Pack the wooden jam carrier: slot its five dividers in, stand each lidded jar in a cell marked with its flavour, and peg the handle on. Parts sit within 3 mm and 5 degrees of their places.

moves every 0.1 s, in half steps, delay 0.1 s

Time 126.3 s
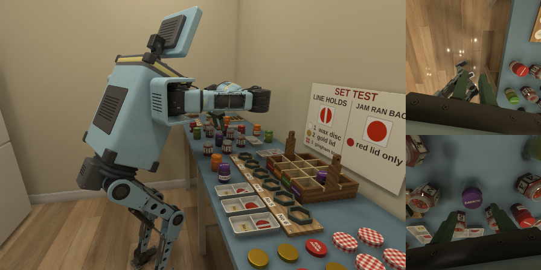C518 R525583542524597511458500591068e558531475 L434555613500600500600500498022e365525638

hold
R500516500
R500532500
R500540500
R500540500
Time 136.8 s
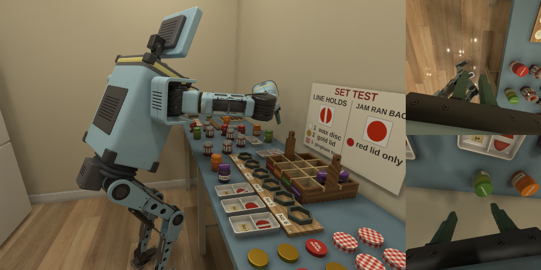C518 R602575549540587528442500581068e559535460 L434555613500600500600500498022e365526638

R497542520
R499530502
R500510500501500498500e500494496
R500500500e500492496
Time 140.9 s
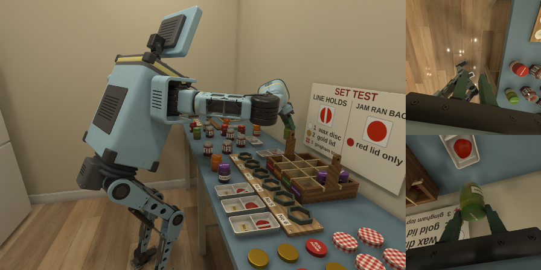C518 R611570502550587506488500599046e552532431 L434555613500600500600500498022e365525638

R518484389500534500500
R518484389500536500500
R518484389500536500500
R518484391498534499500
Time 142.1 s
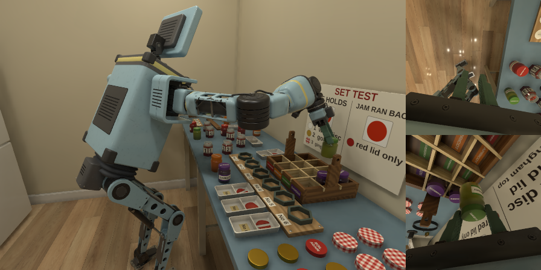C518 R621564435540587471558500581046e537528407 L434555613500600500600500498022e365525638

R499526497
hold
hold
hold
R499520497
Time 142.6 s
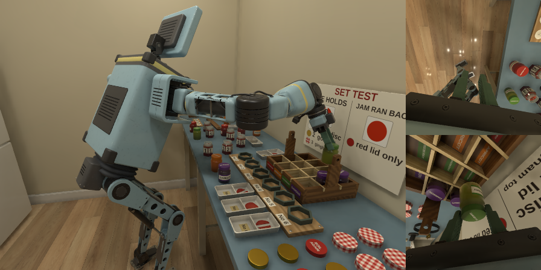C518 R621569434540587471558500581046e536528406 L434555613500600500600500498022e365525638

R500542496
R499558497
R498560499
R500554500
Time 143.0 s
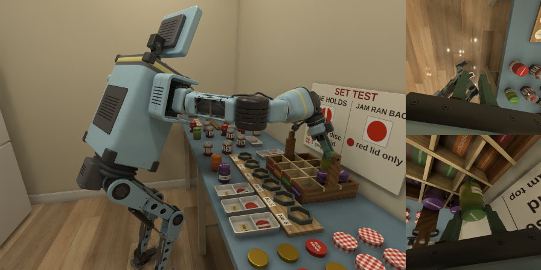C518 R621579434540587471559500581046e536529406 L434555613500600500600500498022e365525638

R500542500
R499534502
R498528499
R498516499
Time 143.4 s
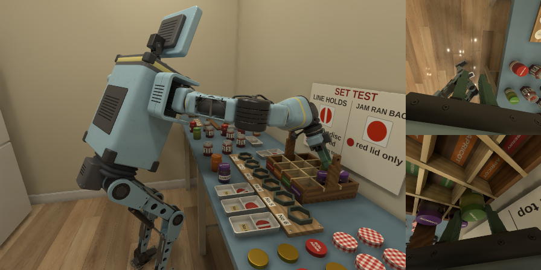C518 R621587434540587471559500581046e536530406 L434555613500600500600500498022e365525638

hold
hold
R500502500500500500510
R500502500500500500509
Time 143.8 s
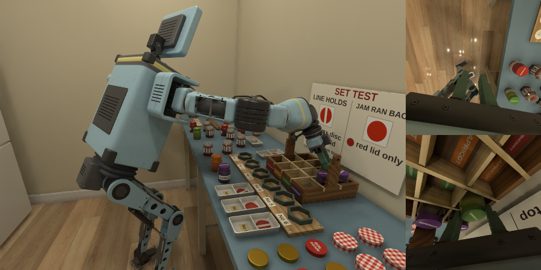C518 R621589434541586471559500581046e536530406 L434555613500600500600500498022e365525638

hold
hold
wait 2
R500472500
R501442503
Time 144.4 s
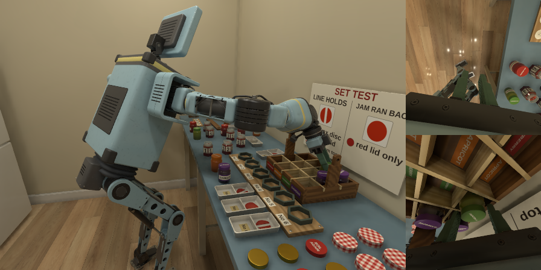C518 R621589434541587470559500581055e536530406 L434555613500600500600500498022e365525638

R499414508500496500500
R496404516501490503513
R491418529502480505500
R486444544502470505500
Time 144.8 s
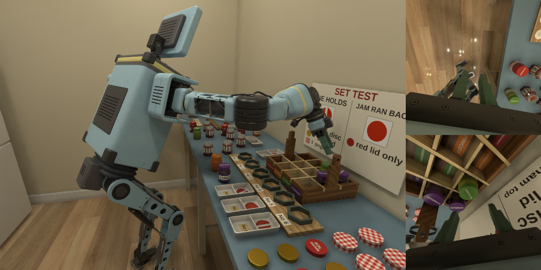C518 R620571436541587474554500584067e535529406 L434555613500600500600500498022e365525638

R483474551502464505500
R483492551503464508500
R482500553503462508500
R482502553502462507500
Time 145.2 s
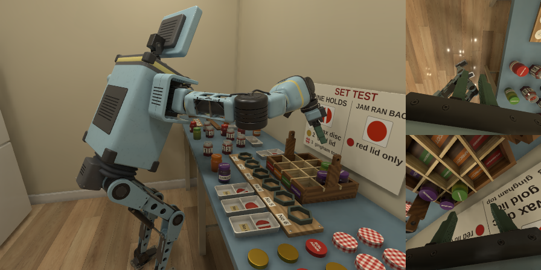C518 R616565447542590486530500595068e535528405 L434555613500600500600500498022e365525638

R480502552501462509500
R479502554501462509500
R480500552502464507500
R479500550502464507500
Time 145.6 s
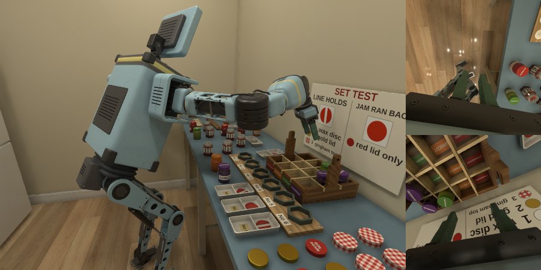C518 R612566459539592499502501600068e536528406 L434555613500600500600500498022e365525638

R478502552499462508500
R478502552499462508500
R478502552499462508500
R479500550497462507500
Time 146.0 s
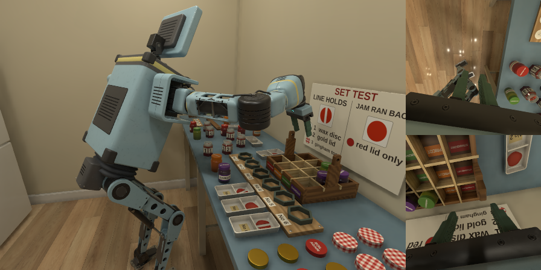C518 R608566470533594509474500597068e538529409 L434555613500600500600500498022e365525638

R479500550497462507500
R479500550497464507500
R479502550497464507500e519502524
R479502550495462507500e520498527
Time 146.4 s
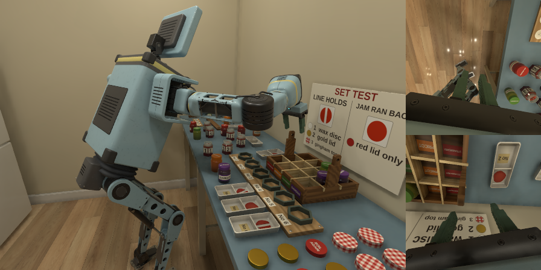C518 R603566481524596515448500585068e542530414 L434555613500600500600500498022e365525638

R477500549495462507500
R478500547495464507500
R480500548496464505500
R480502548494462504500
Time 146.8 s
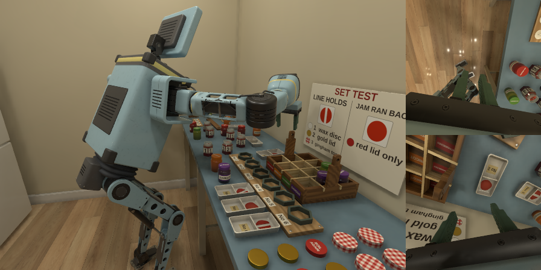C518 R599566491515597517426500567068e546530420 L434555613500600500600500498022e365525638

R478500547494462504500
R478500547494462504500
R480500548492462503500
R480500548492464503500
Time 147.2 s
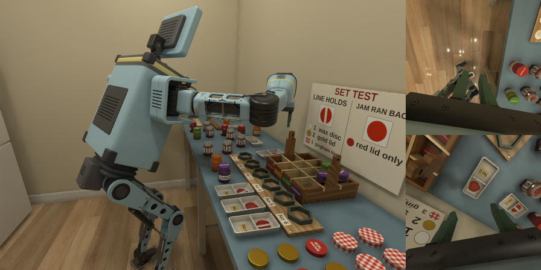C518 R594566502508598516410500543068e551532428 L434555613500600500600500498022e365525638

R480500548493464502500
R480500546493462502500
R480500546493462502500
R480500546493464502500
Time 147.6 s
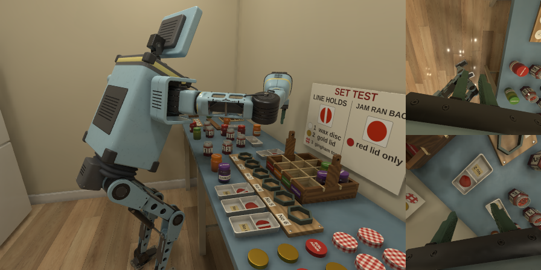C518 R590566512502599512401500516068e555532438 L434555613500600500600500498022e365525638

R480502546493464502500
R480500546494462500500
R480500546492462499500
R480500546492462499500
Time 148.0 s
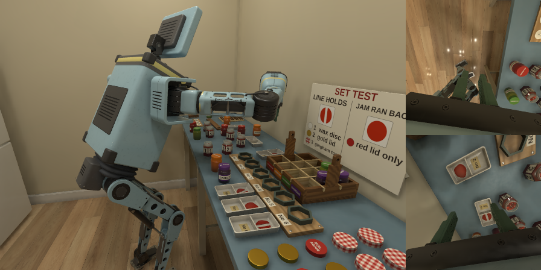C518 R586566522499600507401500488068e558532449 L434555613500600500600500498022e365525638

R482500547493462497500
R482500547493462497500
R480500546494464498500
R482500547494464498500e500480545
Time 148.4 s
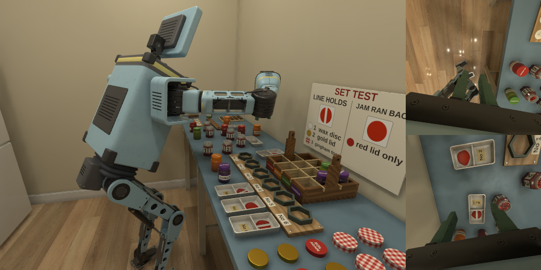C518 R582566532500600500408500461068e559532460 L434555613500600500600500498022e365525638

R482500547493462495500e499472547
R482500547493462495500e496480544
R482502547495462496500
R484500547495462496500
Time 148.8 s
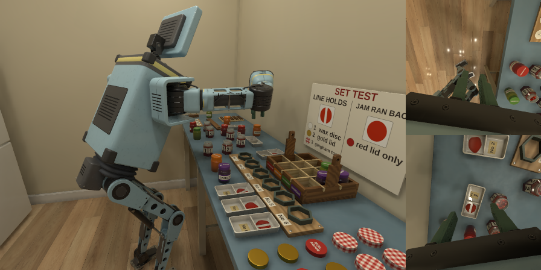C518 R578566542503600496423500437068e559528470 L434555613500600500600500498022e365525638

R485500546496464494500
R484498547496464494500
R484500547496462494500
R484500547497462492500
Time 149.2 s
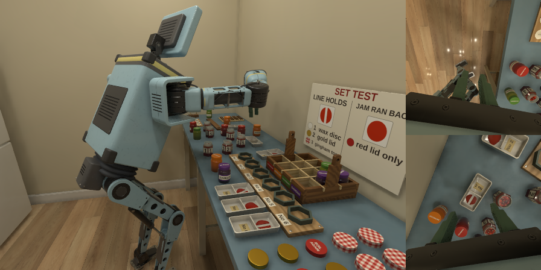C518 R574566553509599494444500417068e557526481 L434555613500600500600500498022e365525638

R482500549497462492500
R483500549498462493500
R483500549498464493500
R483500549498464493500
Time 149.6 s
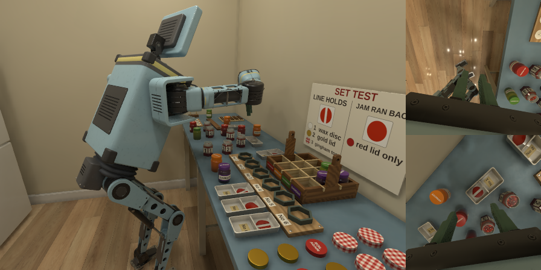C518 R571566563516599495469500405068e555525490 L434555613500600500600500498022e365525638

R483498549498462493500
R483500549498462493500
R483506549501462492500
R483516549500464494500
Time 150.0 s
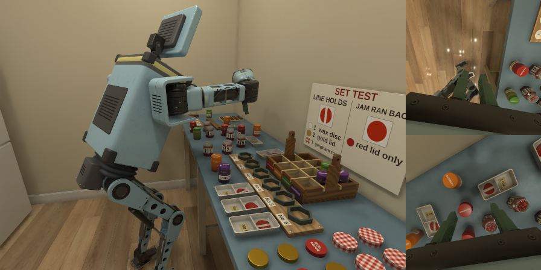C518 R567566574522598499497500400068e551524498 L434555613500600500600500498022e365525638

R487544540500472494500
R489566530501478496500
R494552515501488498500
hold
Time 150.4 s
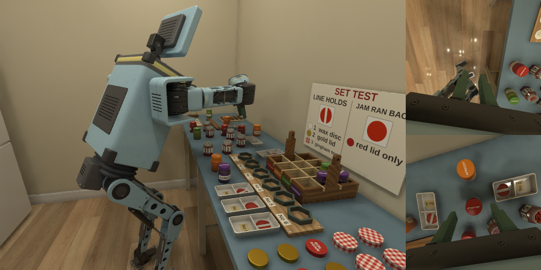C518 R565576582525597504517499401068e549528503 L434555613500600500600500498022e365525638

hold
hold
R500522500
R500540500
